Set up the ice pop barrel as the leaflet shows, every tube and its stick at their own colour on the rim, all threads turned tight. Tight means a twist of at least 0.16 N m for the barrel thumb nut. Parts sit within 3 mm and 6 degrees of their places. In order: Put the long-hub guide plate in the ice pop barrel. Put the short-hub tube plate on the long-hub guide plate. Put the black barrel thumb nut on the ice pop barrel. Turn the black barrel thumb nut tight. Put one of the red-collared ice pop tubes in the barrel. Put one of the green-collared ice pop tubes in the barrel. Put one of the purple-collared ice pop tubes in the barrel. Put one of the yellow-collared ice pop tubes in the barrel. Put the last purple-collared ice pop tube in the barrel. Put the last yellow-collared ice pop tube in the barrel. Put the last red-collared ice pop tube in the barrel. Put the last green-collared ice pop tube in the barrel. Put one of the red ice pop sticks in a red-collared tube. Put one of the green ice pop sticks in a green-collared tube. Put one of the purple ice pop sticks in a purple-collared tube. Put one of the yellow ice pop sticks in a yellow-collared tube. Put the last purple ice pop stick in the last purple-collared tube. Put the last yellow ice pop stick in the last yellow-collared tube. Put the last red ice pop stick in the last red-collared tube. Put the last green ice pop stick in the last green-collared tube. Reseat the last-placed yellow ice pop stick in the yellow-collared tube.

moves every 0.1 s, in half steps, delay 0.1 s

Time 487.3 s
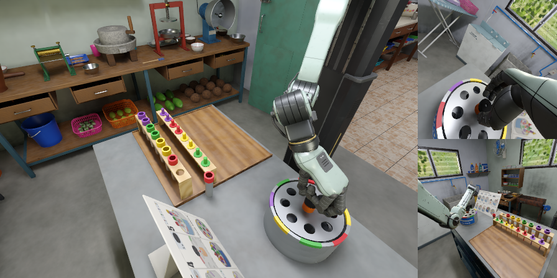C541 R568621331499600499569500427040t520526649i531586650m508586649r487548579e582593421

R498498500502462498500
R500498502502482500500
R500498502500494500500
hold
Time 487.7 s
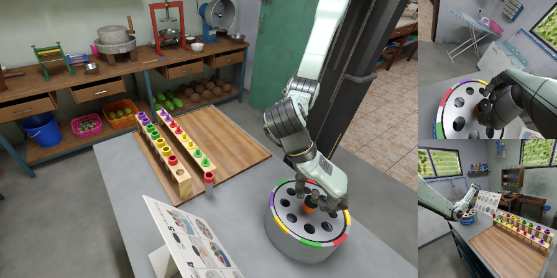C541 R568621331500600500588500452040t520526649i531586650m508586649r487548579e578588414

R500500500
Rt500502500i500498500m500499500
Rt500505500i500495500m500496500
hold
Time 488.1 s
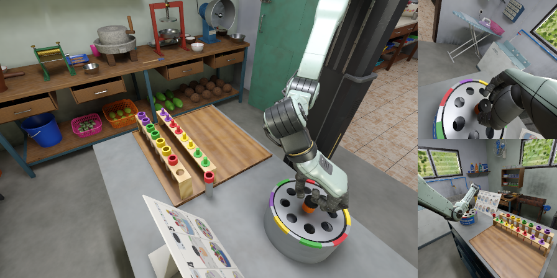C541 R568621332500600500588500453040t520527649i531585650m508586649r487548579e578588414

Rt500504500i500495500m500496500
Rt500499500i500495500m500496500
Ri500495500m500496500
Ri500498500m500501500
